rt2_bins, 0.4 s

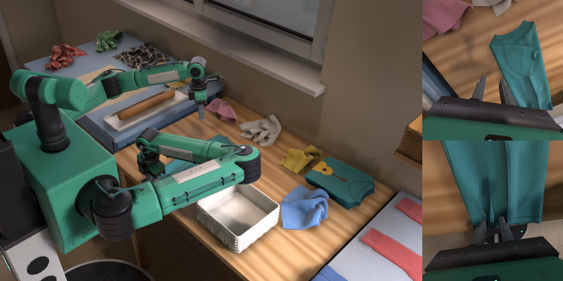R 362 13 24, -1 4 -100, 0 -100 -4, 30. L 693 103 137, -1 -9 -100, -58 -81 8, 30. Base. Camera -238 -954 1114, 53 57 -62, 73 -68 0

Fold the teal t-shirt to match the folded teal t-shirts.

0 130 123 151 123 128 128 187 128 128 128 128 128 128 185 128 128 128
